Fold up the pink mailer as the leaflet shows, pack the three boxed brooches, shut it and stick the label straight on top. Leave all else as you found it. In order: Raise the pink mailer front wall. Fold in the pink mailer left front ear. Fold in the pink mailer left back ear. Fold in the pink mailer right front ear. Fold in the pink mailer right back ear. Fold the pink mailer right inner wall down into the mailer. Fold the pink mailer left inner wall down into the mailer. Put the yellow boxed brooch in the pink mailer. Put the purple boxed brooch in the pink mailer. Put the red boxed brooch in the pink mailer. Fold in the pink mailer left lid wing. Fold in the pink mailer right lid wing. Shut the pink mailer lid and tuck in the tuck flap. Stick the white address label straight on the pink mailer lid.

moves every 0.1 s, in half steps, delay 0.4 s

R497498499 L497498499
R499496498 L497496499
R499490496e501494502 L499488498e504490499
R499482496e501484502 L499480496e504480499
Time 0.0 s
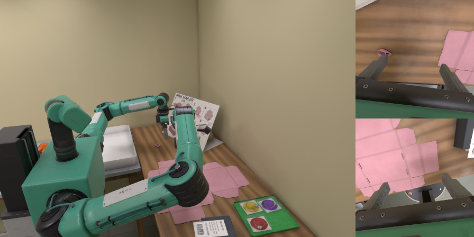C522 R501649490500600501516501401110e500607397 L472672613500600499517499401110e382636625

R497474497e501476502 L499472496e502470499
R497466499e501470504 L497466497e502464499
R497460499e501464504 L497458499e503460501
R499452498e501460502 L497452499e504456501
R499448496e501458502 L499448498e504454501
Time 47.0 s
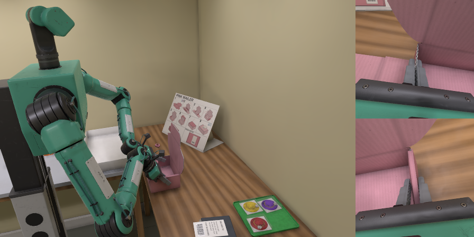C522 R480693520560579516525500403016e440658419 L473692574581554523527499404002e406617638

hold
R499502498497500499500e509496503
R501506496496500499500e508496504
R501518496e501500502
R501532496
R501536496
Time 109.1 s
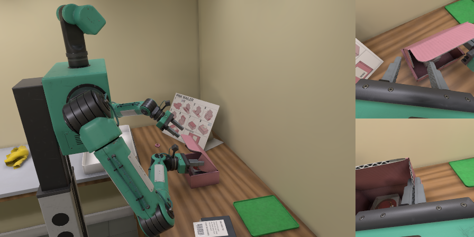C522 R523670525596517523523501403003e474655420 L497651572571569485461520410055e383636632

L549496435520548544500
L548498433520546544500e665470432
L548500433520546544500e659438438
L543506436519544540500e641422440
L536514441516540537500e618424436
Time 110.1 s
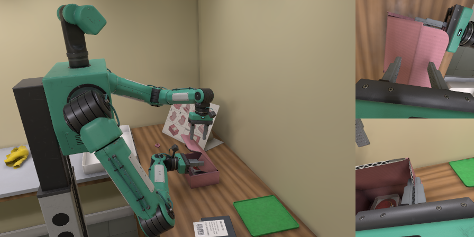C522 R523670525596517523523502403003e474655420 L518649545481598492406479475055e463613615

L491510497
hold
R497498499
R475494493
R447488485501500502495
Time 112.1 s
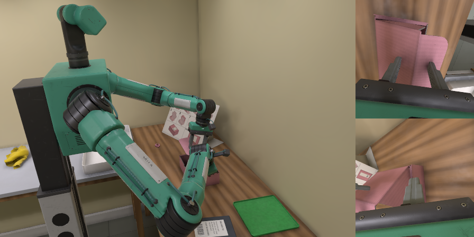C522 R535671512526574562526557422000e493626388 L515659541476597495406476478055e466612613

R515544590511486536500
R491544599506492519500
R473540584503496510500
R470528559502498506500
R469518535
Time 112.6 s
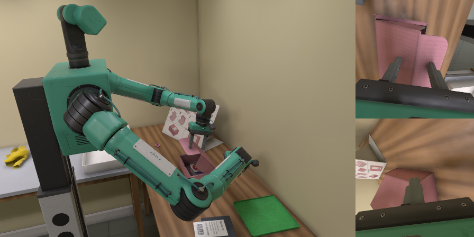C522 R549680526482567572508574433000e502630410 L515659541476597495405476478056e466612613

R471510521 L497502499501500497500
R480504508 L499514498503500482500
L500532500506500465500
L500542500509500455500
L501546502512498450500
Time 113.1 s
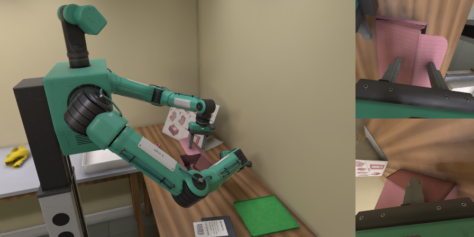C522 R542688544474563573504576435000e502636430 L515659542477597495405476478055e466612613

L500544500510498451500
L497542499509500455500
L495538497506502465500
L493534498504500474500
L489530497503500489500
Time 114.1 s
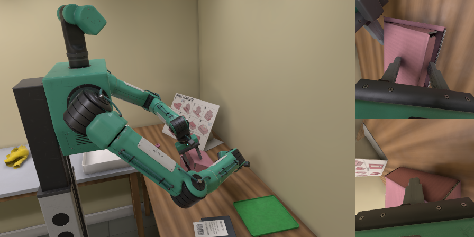C522 R541689544474564573504576435000e501636430 L513677541532594507408533478058e453621619

L482524497494500527500
L489524497496500520500
L491518499498500513500
L493510498
hold
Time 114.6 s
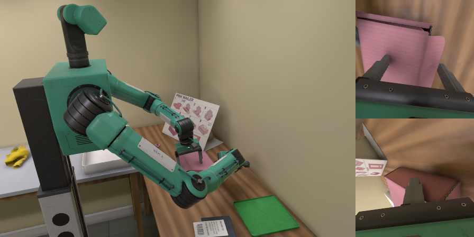C522 R541689544474564573504576435000e501636430 L508683540508600501403508477100e454623617

hold
hold
hold
R498496501
hold
hold
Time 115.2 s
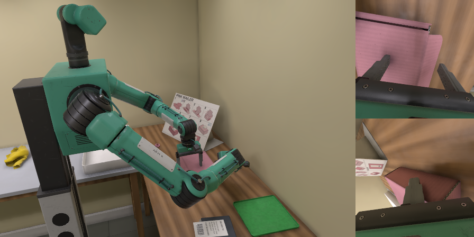C522 R541689544474564573504576435000e501636430 L507684540503600500403503477100e454623616

hold
L482480497501500502500
L471452494502500493500e500482515
L464448490507500469500
L452462488513498446500
L447474485515498435500
L452478486515498433500
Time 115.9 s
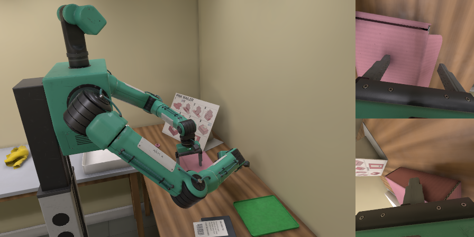C522 R541689544474564573504576435000e501636430 L506683539503600501403503477100e454623617

L458482486512498438500
L465482488511498446500
L479488492507500469500
L492496496503500489500
L500498500
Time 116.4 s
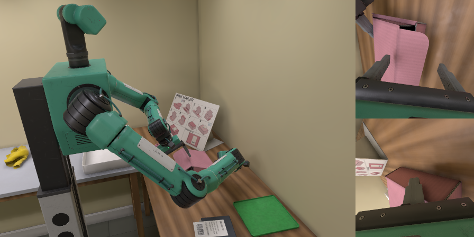C522 R541689544474564573504576435000e501636430 L494674536549587512416550480100e448626620

hold
hold
hold
R496498499500498500500 L512504505500500500490
R492498500 L526512511e507486508
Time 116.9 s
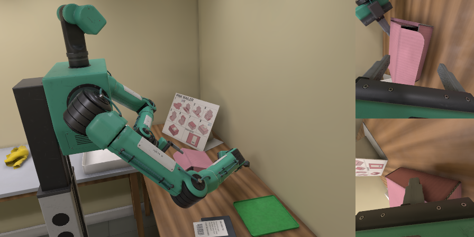C522 R541689544474564573504576435000e501636430 L489671534569571517432571482100e446630617

R494498502500498500500 L540518513
L547520511
R497498499 L547520511
L540516509
L523502506
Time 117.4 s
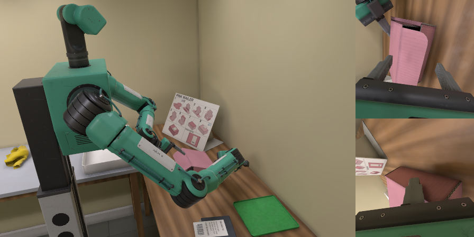C522 R540689545473564572505576435000e501636431 L493673536569571517432571482090e446629618

L507484502
L497464499
L495450497e516480505
L496442499502500499500e520474504
L500438500
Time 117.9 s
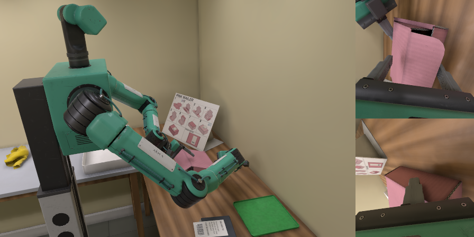C522 R540689545473564572505576435000e501636431 L504677539569571517432571482090e448627619

L507440502
L516442504
L521444506
L525448505
L527454506
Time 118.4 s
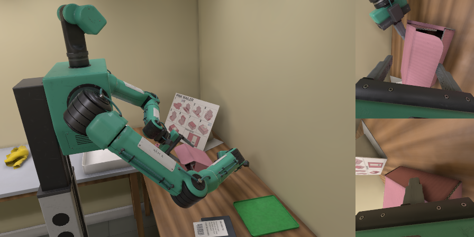C522 R540689545473564572505576435000e501636431 L504662539569571517432571483090e451622620

L523458506500500500497
L494456500499500504500e516476504
L466454492497500511490
L457462488493500531500
L466476492488500556488
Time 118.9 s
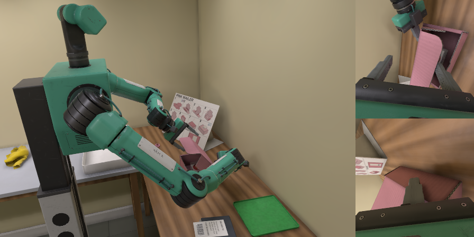C522 R540689545473564572505576435000e501636431 L510649540569571517431571483090e456616621

L493504498485500567500
L518528503483500568491
L536546508484500564500
L540548509485500555500
L525530505491500532500
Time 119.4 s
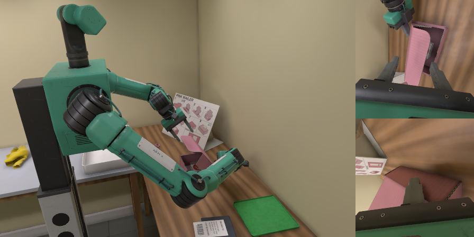C522 R540689545473564572505576435000e501636430 L504640539544589511414545478065e460611621

hold
hold
hold
hold
L500500500
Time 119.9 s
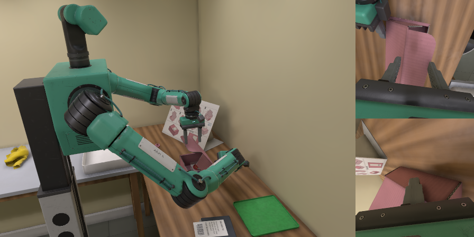C522 R540689545473564572505576435000e501636430 L512650540499600499403499475056e462612617

L501500502
L501500502
hold
hold
L499510498500502500500
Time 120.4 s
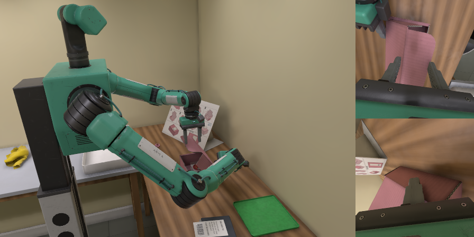C522 R540689545473564572505576435000e501636430 L512650541500600500403500475056e462612617

L499522498
L499532498
L502538499
L500544500501500497500
L500544500502500493500
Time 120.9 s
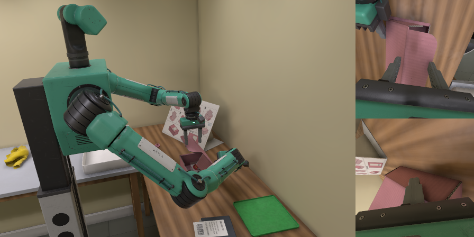C522 R540689545473564572505576435000e501636430 L512652541500600500403500476056e462613617

L500544500502500487500
L502542499504500480500
L504538501507500475500
L506536500508500470500
L504530501506500471500
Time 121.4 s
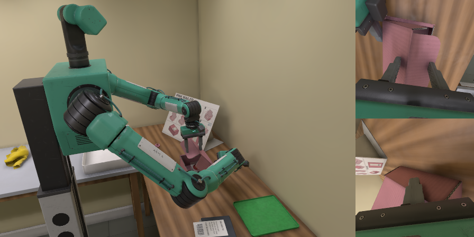C522 R540689545473564572505576435000e501636430 L513664541505600501403505476057e458618617

L502524499505500475500
L499520498504500484500
L499516498501500491500
L500508500
L500502500
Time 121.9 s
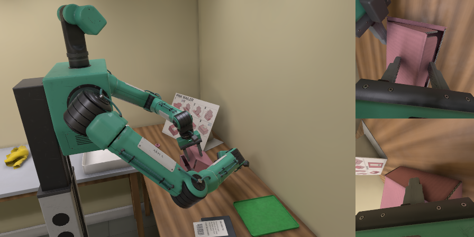C522 R540689545473564572505576435000e501636430 L514673541526596507406527477057e454622618

hold
hold
L497508499
L496516499
L493520498500500500500
L493518498499500504500
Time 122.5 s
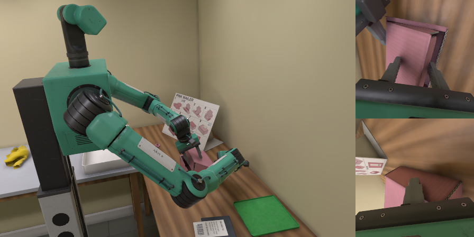C522 R540689545473564572505576435000e501636430 L514676541531595508408532478057e452624618

L491516499498500513500
L491514497496500520500
L491512497496500520500
L489508497496500520500
L489504499495500518500
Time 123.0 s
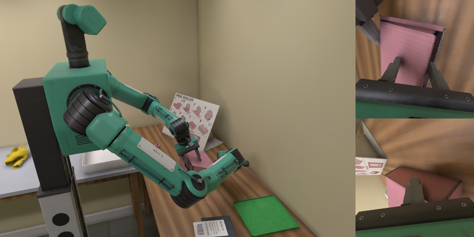C522 R540689545473564572505576435000e501636430 L512680541530595507407530478058e451625618

L491504499496502514511
L487504498497502511500e508494498
L482502495497500511521
L480506496498500513500
L482508495498500513510
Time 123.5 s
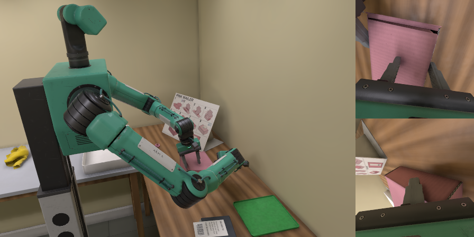C522 R540689545473564572505576435000e501636430 L510682540514599503404515477062e452625616

L484516496498500513500
L489520497497500511500
hold
hold
hold
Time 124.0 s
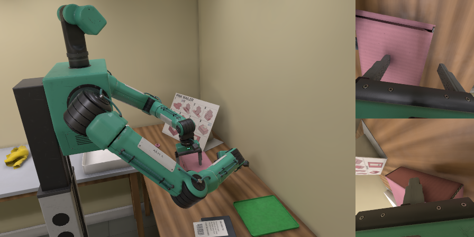C522 R540689545473564572505576435000e501636430 L506684539504600501403504477100e453625616

R509476481 L496472501501500502497
R518452457497500499500e518474463 L497444505
R520440435491496492500e525458444 L507442523500500500476
R510442424481492485510 L515456541500500500460
R496456420467486475507 L520468552500502500473
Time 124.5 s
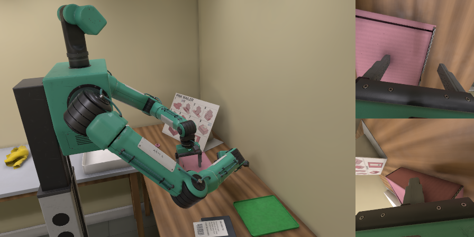C522 R541687543473564572505576435000e501636429 L505684539501600500403501477098e453626616

R482472420456482467505 L521474556500502500466
R473480418451480463500 L521478556
R471482419451478463507 L521478556500500500472
R466484416452474460500 L521478554
R459486414456472459505 L517480549
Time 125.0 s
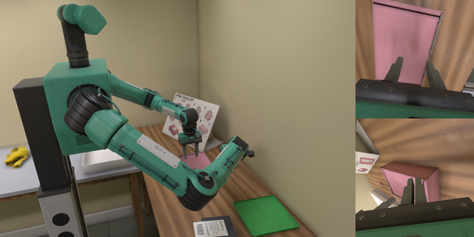C522 R543675526479579557520561423004e507625415 L509673548501600500403501478039e453620621

R449490415460470458500 L511486528
R442494413464466459506e499470463 L502494508
R437498411468460458500e493474456
R435500411470458457506 L497498499
R433500412470460457500
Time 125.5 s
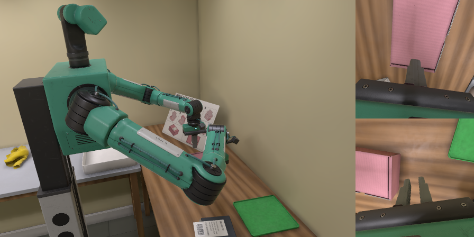C522 R534671503506599516553511416018e512611404 L515667563500600500403500478000e449614628

R431500412470460457506
R432498414472460458500
R434500414472460458506e472500456
R442504407471460459500e466496450
R452508400472462458504e450494434
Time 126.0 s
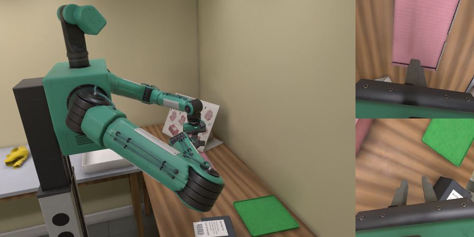C522 R515671477547588496574458447036e507606389 L515667563500600500403500478000e449613629

R470516394476466463500e419490406
R486522393480470469503e403476396
R494522406484476476500e414464411
R498518425488482481500e433468439
R500510460492490488500e460484466
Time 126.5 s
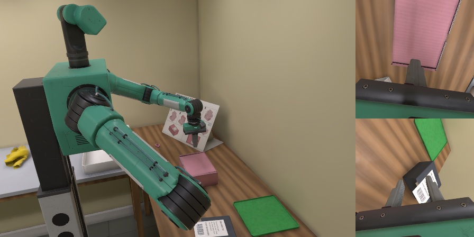C522 R502672454575566499565425484046e498606377 L515667563500600500403500478000e449613629

R499502490e486496488
hold
R499498503
hold
hold
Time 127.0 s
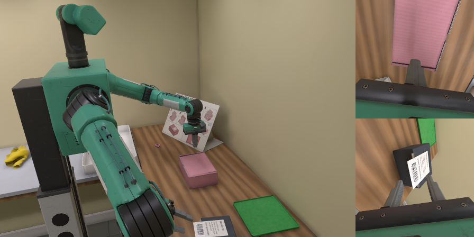C522 R501677434586552506551414504049e478599357 L515667563500600500403500478000e449613629

R498498501 L496498501
L496496501
hold
L496498501
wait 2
R519508500501500496500
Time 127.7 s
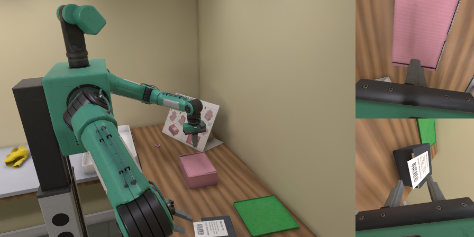C522 R501677434586552505551414504049e477599357 L515667563500600500403500478000e449613629

R538518501502500493500
R541514504
R535506504
R521502502499500498500 L498498501
hold
hold
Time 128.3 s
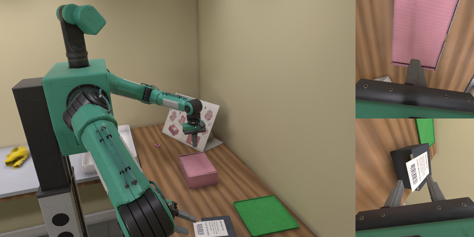C522 R505679434587549506549413503049e478600357 L515667563500600500403500478000e449613629

R496498499500500500460
R496498499500500500460
R498498501500500500460
R504496501500500500477
Re508496504
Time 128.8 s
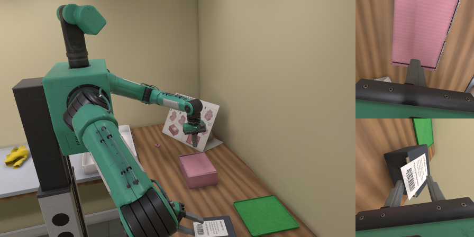C522 R510680434587548506548412503049e479600358 L515667563500600500403500478000e449613629

hold
hold
hold
R494496502
R482488501499498498500
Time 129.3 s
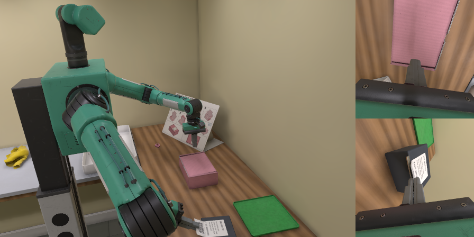C522 R509680434587549506549413503000e479599358 L514667563500600500403500478000e449613629

R470470499501498496500
R466452498501498491500
R466442504502496487500
R470440520502494485500
R490458555502494485500e527536534
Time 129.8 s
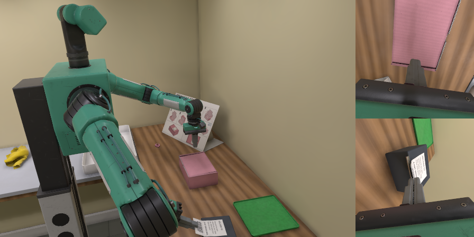C522 R508678434588548506548412503000e479599358 L515667563500600500403500478000e449613629

R508478594501494483500e559572570
R519492617503494482500e551594585
R521498623504496484500e538596589
R519502622502496485500e538586597
R521500621502494485500e541572605
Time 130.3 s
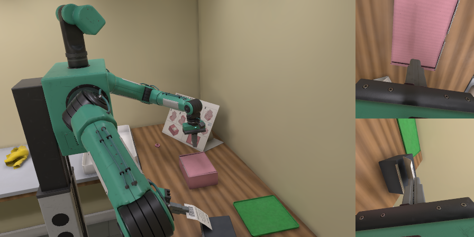C522 R502666442592537511536407503000e478600357 L514667563500600500403500478000e449613629

R521500623502494485500e529568602
R523500623502494487500e510568593
R521502621504494486500e509558596
R516502621504494484500e515544604
R509506623502494485500e513538611
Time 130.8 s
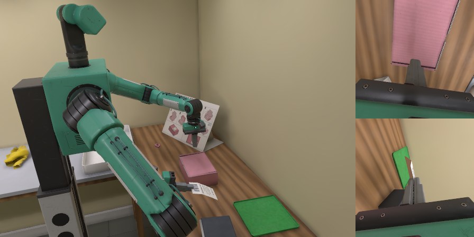C522 R508666475596522516522403503000e490624383 L515667563500600500403500478000e449613629

R500514621502494487500e503538612
R488520619502494487500e493536613
R481522615502494487500e486532611
R481522602501496491500e483526600
R483520587501498496500e480520584
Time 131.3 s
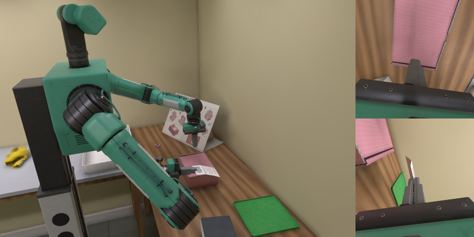C522 R513668512597507521507400501000e493641418 L515667563500600500403500478000e449613629

R486516571e481514569
R488514556500498500500e483508553
R493508531
hold
hold
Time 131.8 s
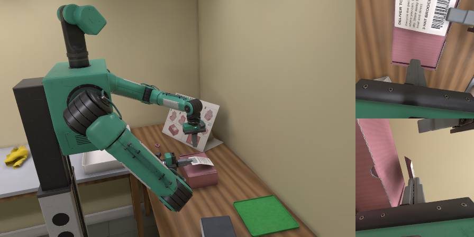C522 R509673537597500523500400500000e489648440 L515667563500600500403500478000e449613629

hold
hold
hold
R493508490500502500500 L514510479
R486518481500504500500 L533524458
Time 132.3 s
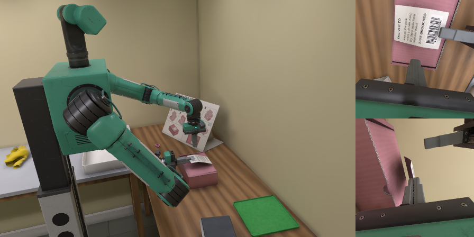C522 R508675543597500524500400500000e487649447 L515667563500600500403500478000e449613629

R488522483 L543532443
R495520491 L545534442500498500500
L535538451
R498502501 L524542463
L512540477
L503536489
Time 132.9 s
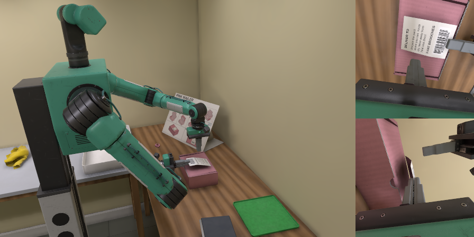C522 R506678541598500522500400500000e485650446 L521672556500600500403500478000e455616621

L499528496
L497520499
L499510498
hold
hold
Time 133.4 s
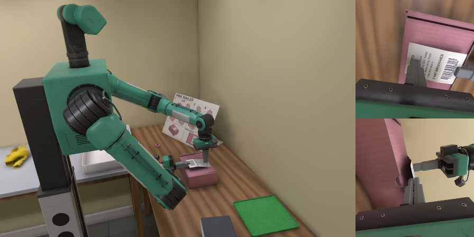C522 R506680541598500522500400500000e484651446 L527683548500600500403500477000e460621612

R499498498502500499512
hold
hold
L497508499
R486498496
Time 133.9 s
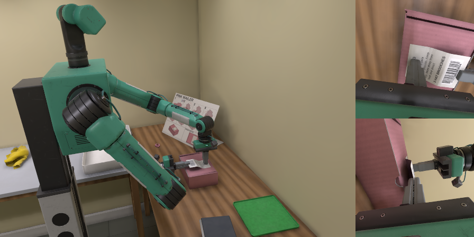C522 R506680541598500522500400500000e484651446 L527685548500600500403500477000e460622611

R463494488e478518490
R458486471500500508515e472522463
R476476443503502524500e491508431
R503468422505502538529e514488410 L495496497
R522466409506502546500e524476394 L489478497
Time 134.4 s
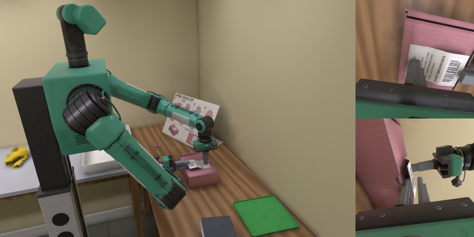C522 R505680541598500522500400500013e484651446 L527685548500600500403500477000e460622611

R525464413507502544513e523470397 L472466492500500500519
R521468426507502537500e517470413 L446472487
R514476450504502526500e511476442 L435490485500500500528
R504488478 L442506489
L462518493
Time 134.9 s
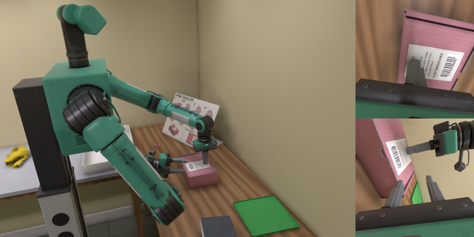C522 R502674525594525521526404496047e483651427 L526683547500600500403500477000e460622612

L484524496
L495524497
L499520498e501502497
L499512498
hold
